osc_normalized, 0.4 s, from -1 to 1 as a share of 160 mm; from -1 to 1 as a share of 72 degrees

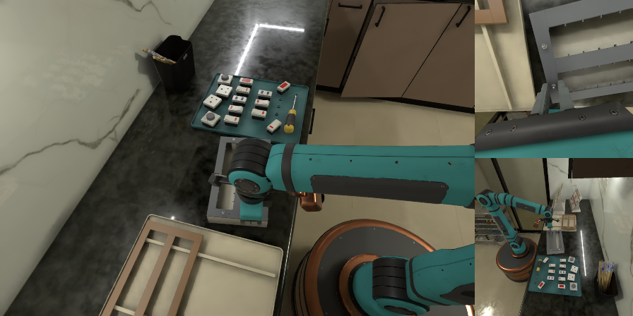R 510 -105 63, 0 0 -100, -1 -100 0, 18. Base. Camera 513 157 692, 6 -57 -82, -100 -6 -3

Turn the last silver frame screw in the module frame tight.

[0.004, 0.003, 0.001, 0.002, 0.001, 0.619, 0.68, 0.000, 0.000, 0.000]
